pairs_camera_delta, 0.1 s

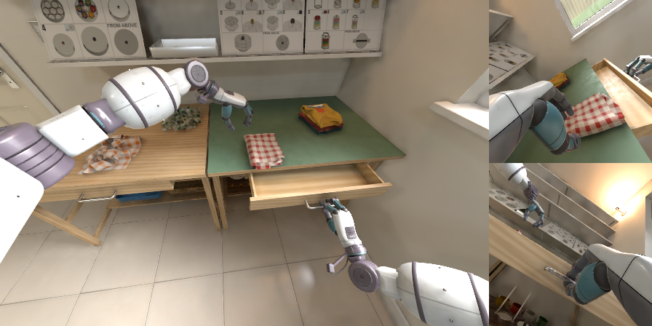R 339 182 693, -12 -33 94, -5 -94 -34, 0, tips 22 54 151, 32 65 154, 6 62 151. L -22 -163 699, 14 65 74, -94 33 -12, 42, tips 21 -27 153, 30 -89 155, 6 -90 155. Base. Head -9 46. Camera 1322, 0 -70 -72

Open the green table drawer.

R: position x=+1 y=+13 z=-14 rotation rx=+0.1 ry=+0.0 rz=-0.2 thumb thumb_x=+3 thumb_y=+23 thumb_z=-11 index index_x=-3 index_y=-19 index_z=-9 middle middle_x=+0 middle_y=-2 middle_z=-1 | L: position x=+0 y=+0 z=-1 grip=+1 thumb thumb_x=+0 thumb_y=+0 thumb_z=+0 index index_x=+0 index_y=+0 index_z=+0 middle middle_x=+0 middle_y=+0 middle_z=+0 | base forward=+0 left=+0 turn_left=+0.0 | head pan=-0.1 tilt=+0.0
